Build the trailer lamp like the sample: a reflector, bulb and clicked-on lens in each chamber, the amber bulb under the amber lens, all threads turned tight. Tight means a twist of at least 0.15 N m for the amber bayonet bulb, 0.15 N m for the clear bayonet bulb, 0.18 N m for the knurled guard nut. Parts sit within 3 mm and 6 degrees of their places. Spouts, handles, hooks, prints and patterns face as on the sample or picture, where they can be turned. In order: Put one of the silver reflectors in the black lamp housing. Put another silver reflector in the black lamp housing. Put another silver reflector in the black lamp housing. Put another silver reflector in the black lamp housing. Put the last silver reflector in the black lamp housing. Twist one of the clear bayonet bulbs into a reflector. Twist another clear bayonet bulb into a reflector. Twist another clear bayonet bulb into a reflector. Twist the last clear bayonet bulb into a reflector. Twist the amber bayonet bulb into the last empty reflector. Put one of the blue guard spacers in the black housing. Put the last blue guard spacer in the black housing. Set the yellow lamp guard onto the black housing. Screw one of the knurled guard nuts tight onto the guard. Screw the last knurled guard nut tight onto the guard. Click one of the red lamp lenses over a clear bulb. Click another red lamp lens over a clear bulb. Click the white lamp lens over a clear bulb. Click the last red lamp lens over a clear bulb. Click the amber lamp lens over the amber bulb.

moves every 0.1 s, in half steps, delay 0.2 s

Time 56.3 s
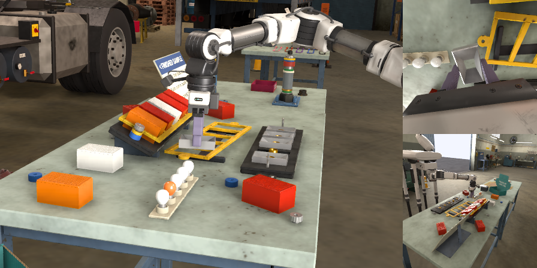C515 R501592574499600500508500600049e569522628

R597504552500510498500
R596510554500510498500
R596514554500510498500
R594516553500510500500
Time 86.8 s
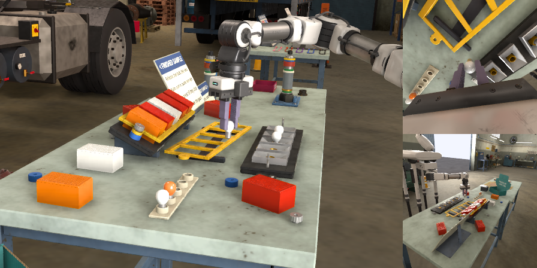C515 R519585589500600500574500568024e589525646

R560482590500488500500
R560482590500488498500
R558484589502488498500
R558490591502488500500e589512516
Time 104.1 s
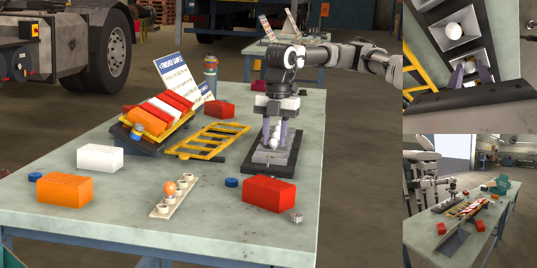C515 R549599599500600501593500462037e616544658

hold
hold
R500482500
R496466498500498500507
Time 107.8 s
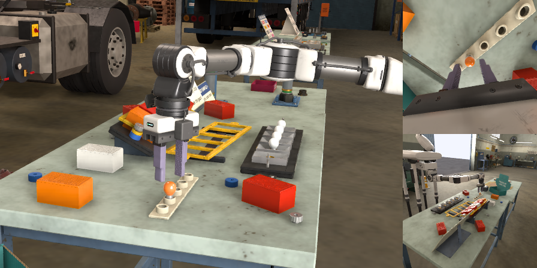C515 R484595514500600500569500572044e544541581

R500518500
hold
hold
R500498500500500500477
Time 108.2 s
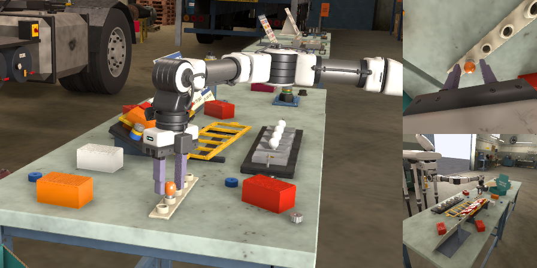C515 R484602514500600500569500572044e544544581

hold
hold
hold
hold
R500500500500500500493
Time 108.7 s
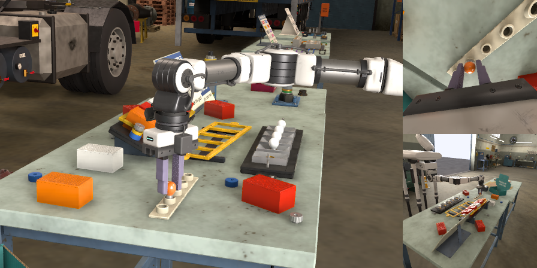C515 R484602514500600500569500572028e544544581

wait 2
R500482500
R502466502500498500500
R514458516500492500500
R528460534500486500500
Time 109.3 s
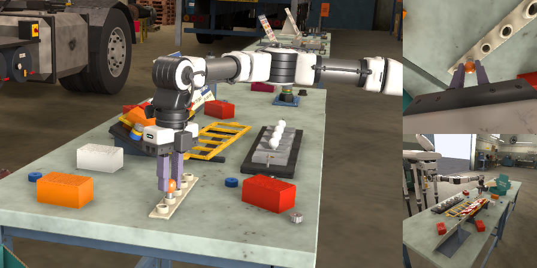C515 R484600514500600500569500572025e544543581

R544472555500478500500
R556484571500470500500
R563490578502468498500
R565490578502468498500e535504593
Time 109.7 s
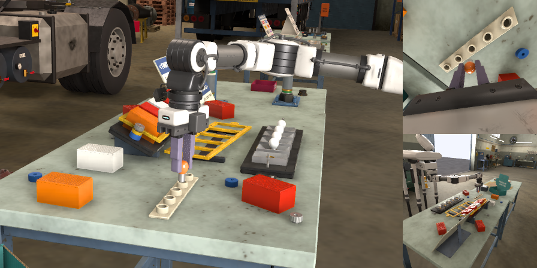C515 R491592523499600499559501581025e546539591

R563490578500466498500
R563490580500466498500
R563492580502468498500
R563492578502468500500
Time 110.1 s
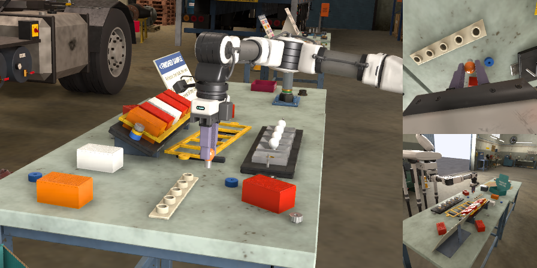C515 R505590540500600499537501593025e554539612

R565492578500470500500
R565492578500472498500
R566496576500470498500
R566502574500468498500
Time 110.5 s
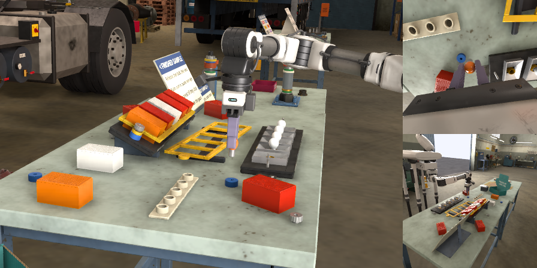C515 R519588556499600500515500599025e566539630

R563506568500466498500e572518559
R559510561500466498500e567524548
R556516555502470500500
R551520548502474500500
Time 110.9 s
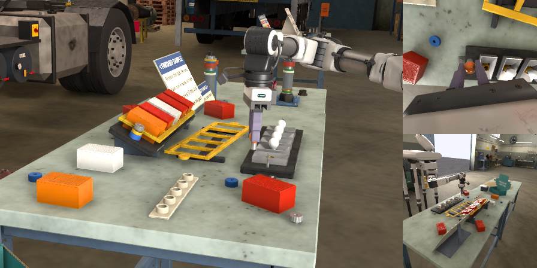C515 R534588571500600500490500600025e582541644

R540516537500482498500
R525512523500488498500
R513506512
R504502504500498500500
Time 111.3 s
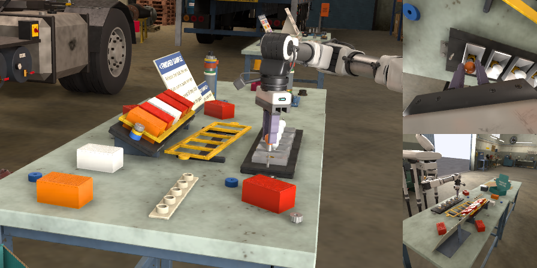C515 R543591580500600500474500597025e596545652

hold
hold
R498506498
R498516498502500500500
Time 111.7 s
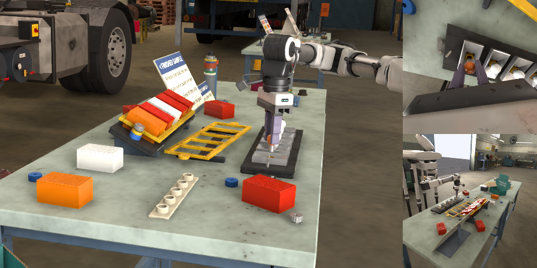C515 R545592582500600500472500596025e598546653

R500520498
R500520500
R500524500
R500524500500508500500
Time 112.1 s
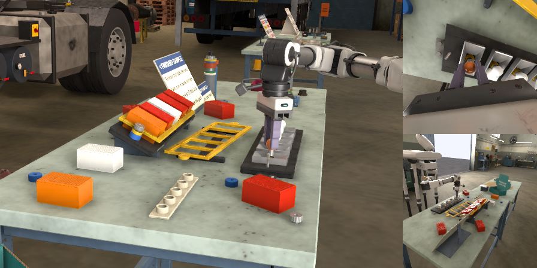C515 R544595581500600501472499596025e597547653

R500516500500544500500
R500506502500584500500e504506502
R500506500500602500500
R500506500500606500500
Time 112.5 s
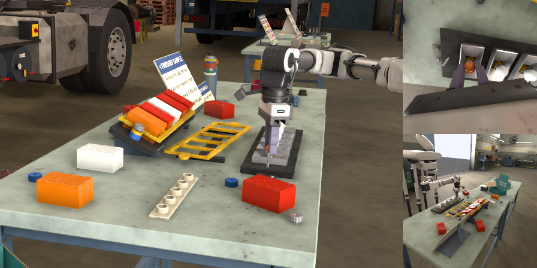C515 R544598581500600501493499600025e598549653

R500504500500608500500
R500504500500608500500e500504500
R500504500500606500500
R498504498500606502500
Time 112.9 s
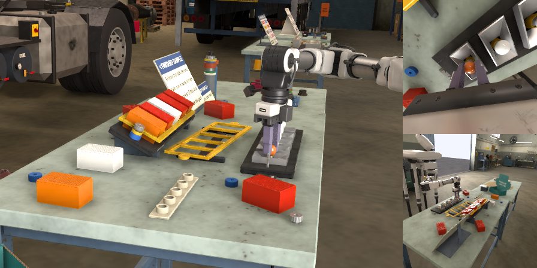C515 R544599581500600500567499575025e598548653

R498502498500608502500
R498502498500602500500
R498502498498564500504
R496502498498526502500e500508498
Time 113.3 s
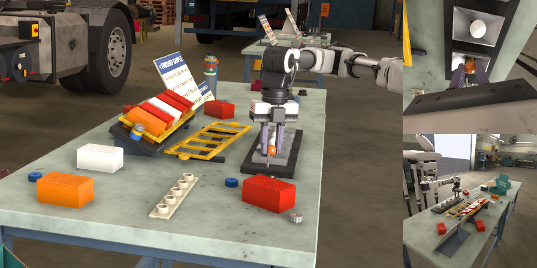C515 R545599582500600501600500506025e598548653

hold
R496502498500504500500
hold
hold
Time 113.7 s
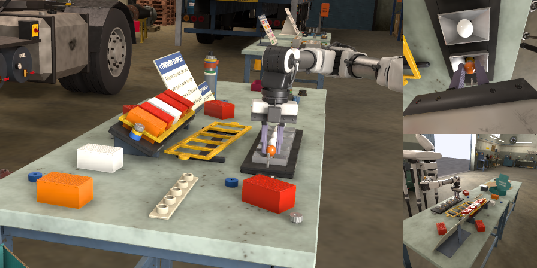C515 R545599582500600500599500488024e599548653

R496500498
R496498498
R496496498
hold
hold
R496496498500502500513
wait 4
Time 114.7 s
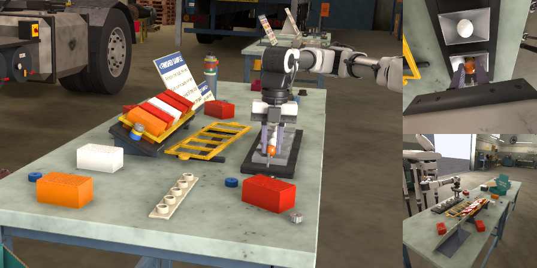C515 R545599582500600501599500488028e598547653

hold
hold
hold
R500490500
R502476500
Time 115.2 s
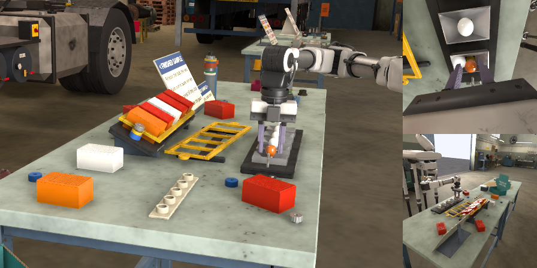C515 R544598581500600501599500487037e598547653

R502464500
R500460500e504466502
R498468498e502458500
R500478498e502462498
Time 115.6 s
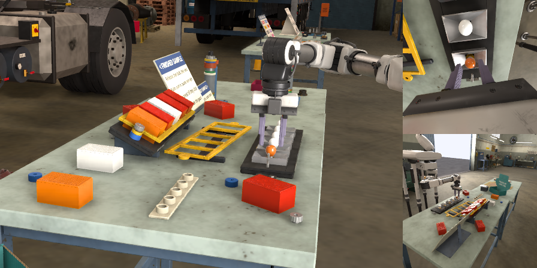C515 R544593581500600501599500487037e598545653

R500488500e504478500
hold
hold
hold
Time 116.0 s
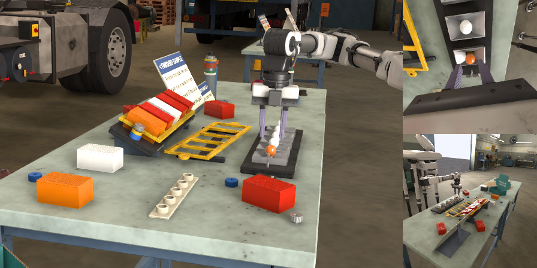C515 R544589581500600501599500487037e598537652

B504501500
B514503500
B528506500
B542510500
B552512500
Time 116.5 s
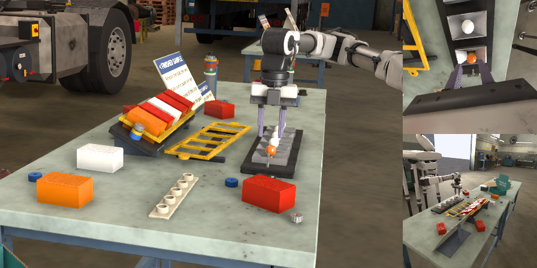C515 R542588581500600501599500487037e596537653

R498502500500500500500 B556513500
B556513500
B552513500
B545511500
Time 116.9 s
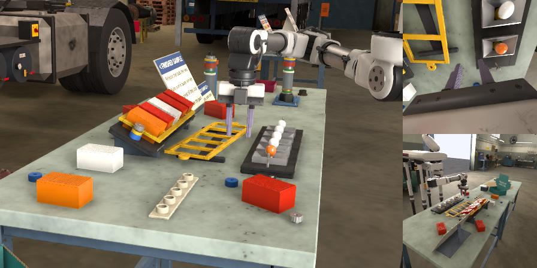C515 R524589581500600501599500487037e575537653

B533508500
B518504500
hold
R504496498
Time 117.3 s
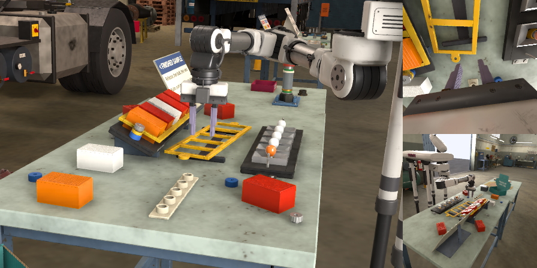C515 R500589581500600500599500487037e554537653

hold
hold
hold
hold
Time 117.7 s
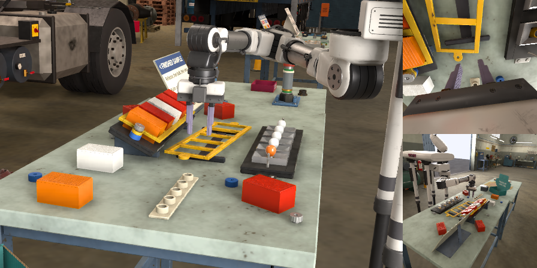C515 R499588581500600500599500487037e553537653

R483500492500502500511
R460502483498504500500
R433504472496508502500
R416506464494510501500
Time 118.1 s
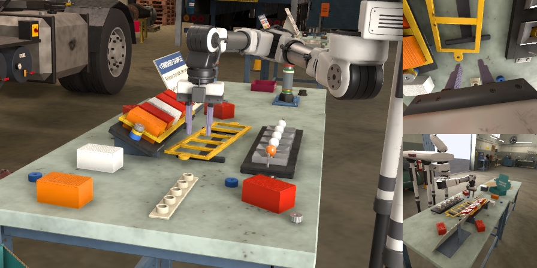C515 R499588581500600500599500487037e552537652

R406506459494510501500
R402506458494512501500
R400506458494512501500e428512445
R402506458496512504500e436512446
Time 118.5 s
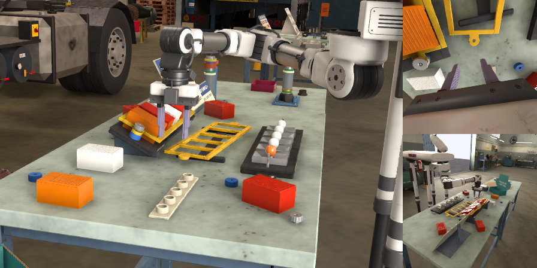C515 R480590574500600497598500480048e538538645

R402506458496512504500e440508443
R400506458494510503500e443508439
R400508458494510503500e441510433
R402510458496512504500
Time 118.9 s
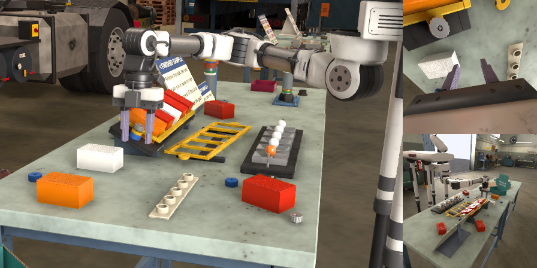C515 R459591565499600493596499471048e524540632

R402514458496512504500
R402516458494512503500
R400516458494512503500
R402518460496512504500
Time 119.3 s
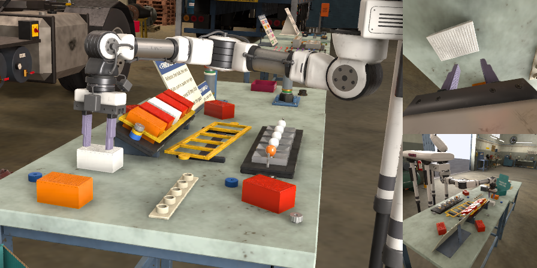C515 R441593557497599490593499464048e511541617

R410518463495510505500
R419516466495510505500
R441510475498508504500
R462506483498504502500
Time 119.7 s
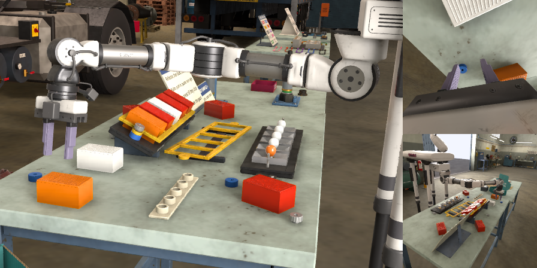C515 R417598548494599486590499456048e502544596

R479504493
R492502499500502502500
hold
hold
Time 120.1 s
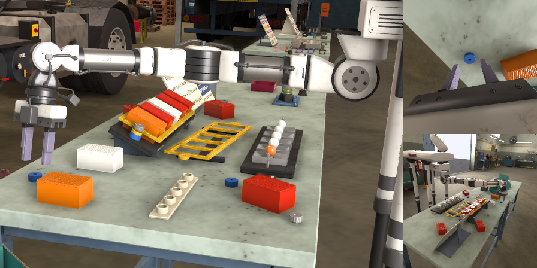C515 R408599544493599484588499453048e499544580

R500512498
R502524496
R500530496
R498530498
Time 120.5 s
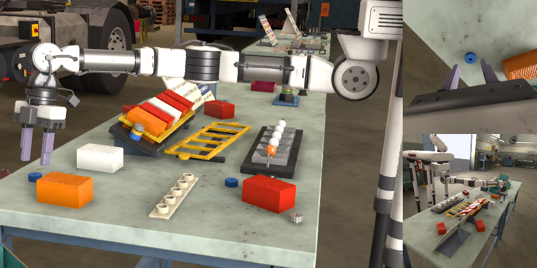C515 R408600544492598485588500452048e499545581

R500528498
R500522498
R500512498
hold
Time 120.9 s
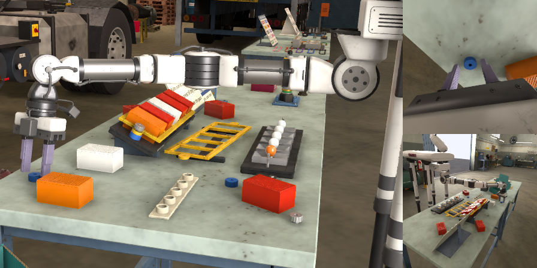C515 R408607544492599485588500452048e499548581

R500502500
R500500502500500500478
R500500500
hold
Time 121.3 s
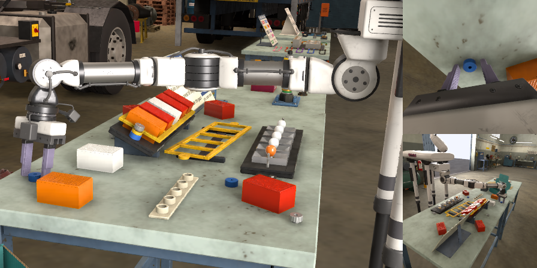C515 R408608543492598485588500452048e499549580

hold
hold
hold
hold
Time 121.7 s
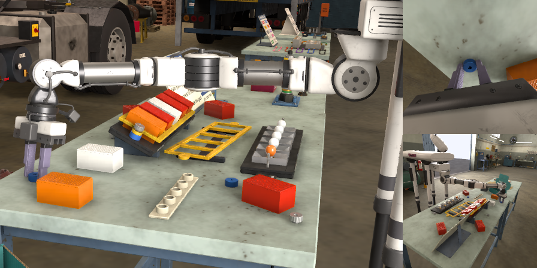C515 R408608543492599485588500452029e499549580

R500500500500500500496
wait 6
R502480502
R507460507
R533454526500498500500
R561456543500494500500
R578460553500494500500
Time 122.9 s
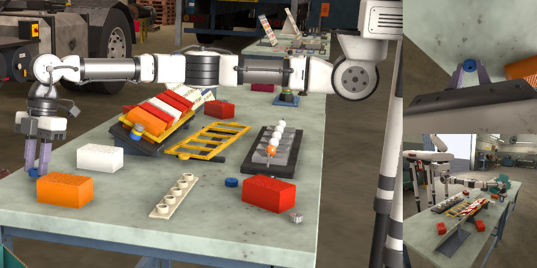C515 R408606544492598485588500452029e499547582

R584460556500494498500
R588462557500494498500
R588462557500494498500
R586462558500494498500e554492585
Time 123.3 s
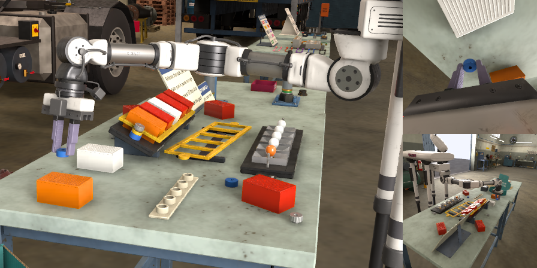C515 R422596553491598485589501455029e507543608

R586462558500494498500
R586462556498494498500
R588462559500494498500
R588466559500494498500
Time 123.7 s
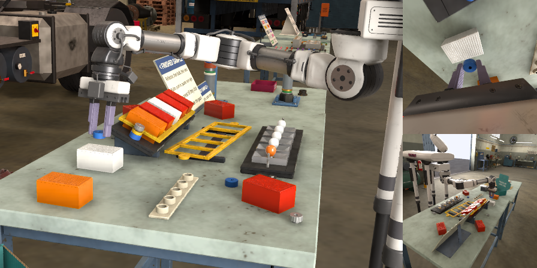C515 R443587566492598484591501459029e519540628

R588470559500494498500
R590478559500494498500
R590488559500492498500
R582506556500492498500
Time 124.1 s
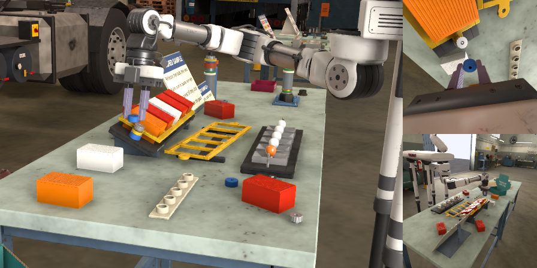C515 R462579578493598484593501463029e535538642

R571518549500494498500
R554520537500496498500
R535516524
R517508512
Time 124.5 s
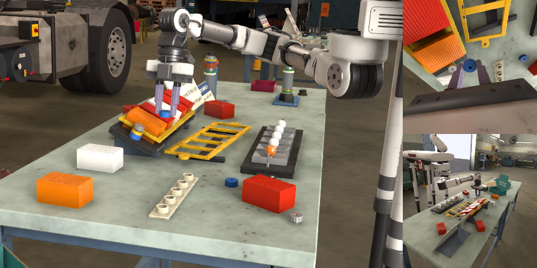C515 R479579590494598484595500468029e553539653

hold
hold
B499500500
B498497500
B495492500
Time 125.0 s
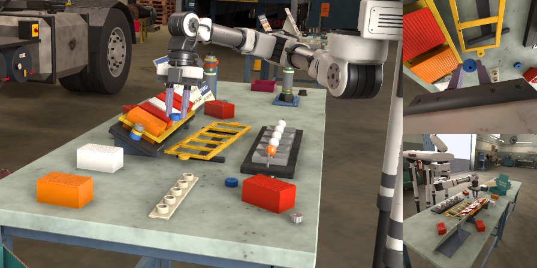C515 R484581593495599484595500469029e558541655

B492485500
B489479500
B486474500
B483470501
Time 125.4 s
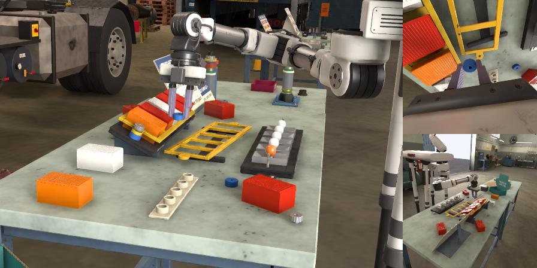C515 R487582596495599484595500469029e561541658

B481467501
B479464501
B478461500
B477459500
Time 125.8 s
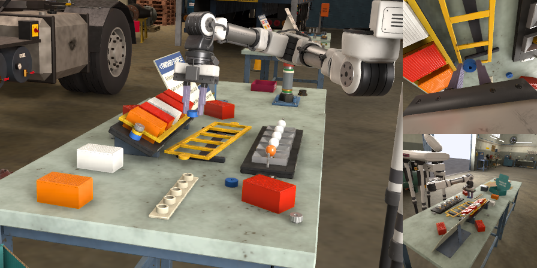C515 R495581605495599484595500469029e570541668

B477458500
B477458501
B478459501
B479462501
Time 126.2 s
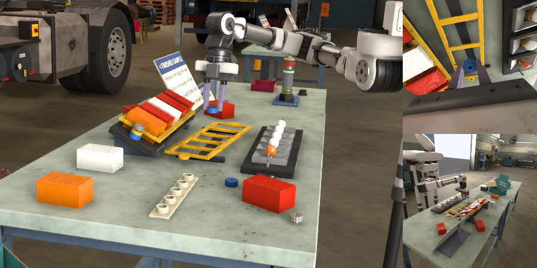C515 R510581621495599484595500469029e584541683

B480465500
B482468500
B484471500
B487476501
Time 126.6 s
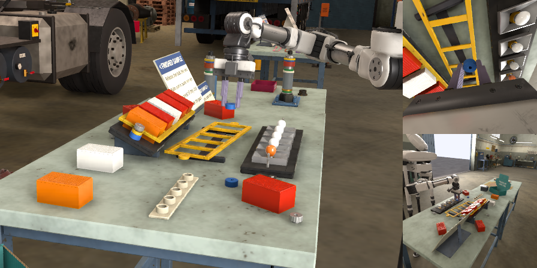C515 R523581635495599484595500469029e597541697

B490482501
B493488500
B496494500
hold
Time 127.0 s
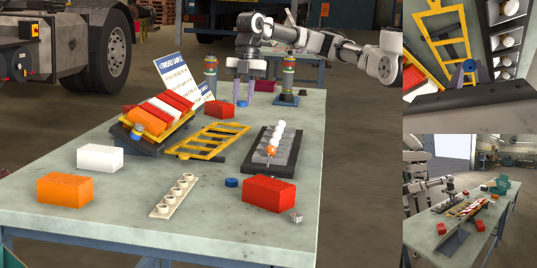C515 R531581643495599484595500469029e605541706

hold
hold
hold
hold
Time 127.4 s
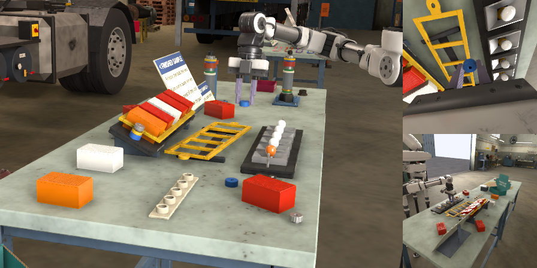C515 R532581645495599484595500469029e606541707

R517504510
R536512522500498500500
R558518539500496500500
R575522551500494500500
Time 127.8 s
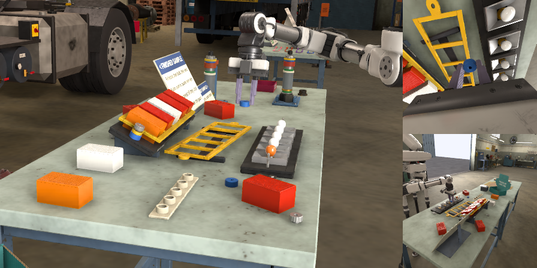C515 R533581645495599484595500469029e608541708

R584524556500494500500
R584526556500496498500
R579524551500496498500
R569522546500496498500
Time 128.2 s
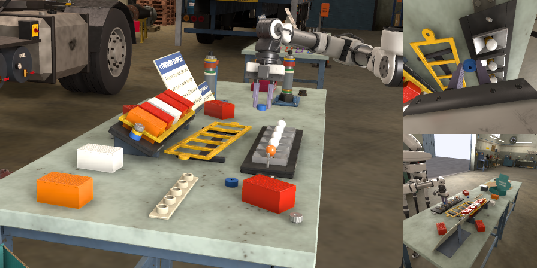C515 R546586654495598483596500472029e627546712

R552516534500496498500e565520496
R534510522e545518497
R517506512
hold
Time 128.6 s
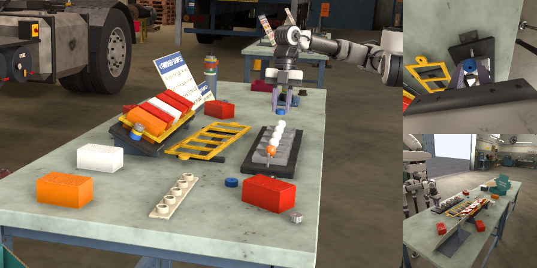C515 R564591665496598483597500476029e646551712

hold
hold
R498508498
R496516498
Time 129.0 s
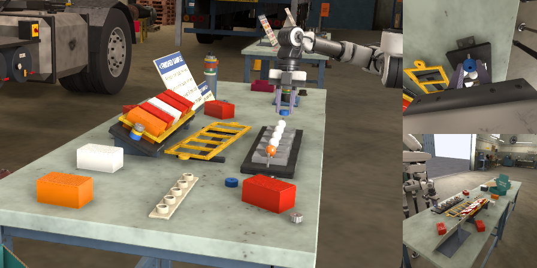C515 R566591667496599483597499476029e649552712

R496520498
R498522500
R500528500
R500532500
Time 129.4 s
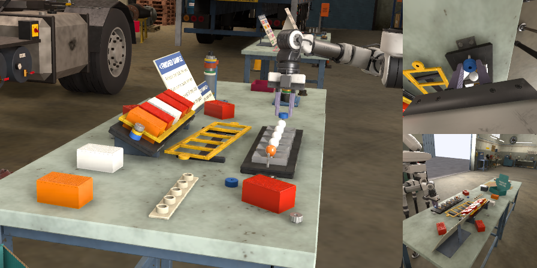C515 R565594666497599483597499476029e648553712

R500532500
R500526500
R500516500
R500508500500500500512
